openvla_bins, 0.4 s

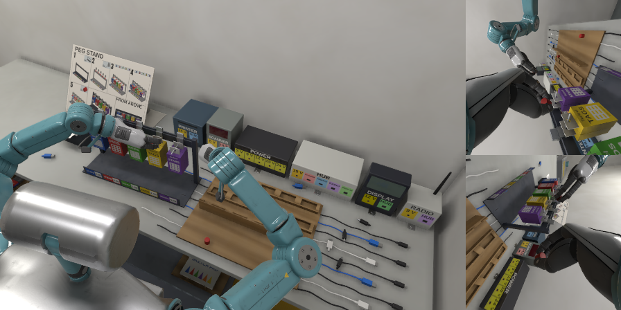R -32 12 991, 38 10 92, -81 -44 38, 9, tips 15 36 124, 22 59 125, 4 60 125. L -254 -38 1030, 40 9 91, -87 -28 40, 9, tips 15 -34 124, 21 -58 125, 4 -59 125. Base. Camera 948, 5 -71 -70

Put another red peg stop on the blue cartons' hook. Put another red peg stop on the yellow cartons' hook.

128 128 128 128 128 128 0 128 128 128 128 128 128 128 128 128 128 128 128 128 128 128 0 128 128 128 128 128 128 128 128 128 116 118 169
